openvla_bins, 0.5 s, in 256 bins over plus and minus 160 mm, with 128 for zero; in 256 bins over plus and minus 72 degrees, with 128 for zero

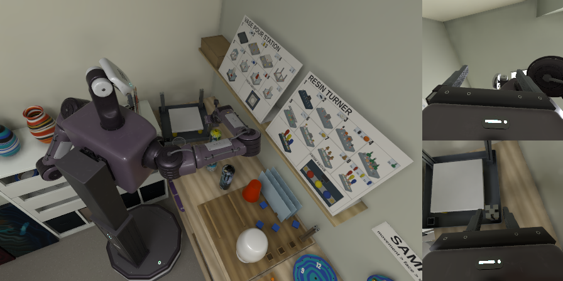R 0 -115 1413, -22 6 97, 97 -12 22, 46. L -423 -179 1054, 9 -62 -78, -74 48 -47, 110. Base. Camera 1174, 9 -62 -78

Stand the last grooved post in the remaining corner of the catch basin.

150 142 51 131 140 140 106 128 128 128 128 128 128 255 128 128 128
